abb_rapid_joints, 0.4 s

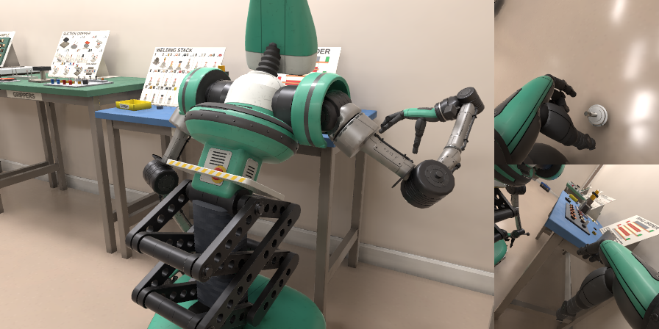R joints 36 54 23 106 124 -104 -60, 463 -311 748, 0 43 -90, 0 90 43, 96, tips 15 -12 123, 21 106 124, 4 106 125, -13 107 122, -28 104 102. L joints 0 20 -8 64 3 -57 157, 131 390 119, 12 -8 -99, 82 -56 14, 57, tips 15 4 125, 15 -92 126, 6 -43 74, -10 -40 66, -21 -39 60. Torso joints 6. Base. Camera -782 -673 1049, 76 58 -30, 61 -79 -1
T_ROB_R: MoveAbsJ [35.9,54.4,23.0,105.9,124.0,-104.4,-60.0], vmax, fine, tool0;
T_ROB_R: g_MoveTo 96.0;
T_ROB_R: Set_thumb [15.0,-12.1,123.1];
T_ROB_R: Set_index [21.1,105.7,124.2];
T_ROB_R: Set_middle [4.0,106.3,125.3];
T_ROB_R: Set_ring [-12.5,106.7,121.6];
T_ROB_R: Set_little [-28.1,104.4,102.2];
T_ROB_L: MoveAbsJ [-0.2,19.5,-8.1,63.9,3.1,-57.3,157.5], vmax, fine, tool0;
T_ROB_L: g_MoveTo 56.8;
T_ROB_L: Set_thumb [15.1,3.9,124.9];
T_ROB_L: Set_index [14.8,-92.4,125.5];
T_ROB_L: Set_middle [6.3,-43.4,74.4];
T_ROB_L: Set_ring [-10.3,-40.3,65.6];
T_ROB_L: Set_little [-21.1,-38.8,59.6];
Set_torso [6.3];
Set_base [0.0,0.0,0.0];

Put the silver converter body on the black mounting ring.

T_ROB_R: Set_thumb [14.9,-12.0,123.1];
T_ROB_R: Set_index [21.1,105.6,124.2];
T_ROB_R: Set_middle [3.9,106.3,125.3];
T_ROB_R: Set_ring [-12.6,106.7,121.6];
T_ROB_L: MoveAbsJ [2.2,18.7,-8.5,59.3,2.6,-55.2,157.2], vmax, fine, tool0;
T_ROB_L: g_MoveTo 29.7;
T_ROB_L: Set_thumb [15.1,-16.1,124.4];
T_ROB_L: Set_index [14.9,-73.9,125.2];
T_ROB_L: Set_middle [6.3,-43.4,74.5];
T_ROB_L: Set_ring [-10.4,-40.5,65.7];
T_ROB_L: Set_little [-20.9,-38.6,59.0];
Set_base [-0.1,0.0,0.0];
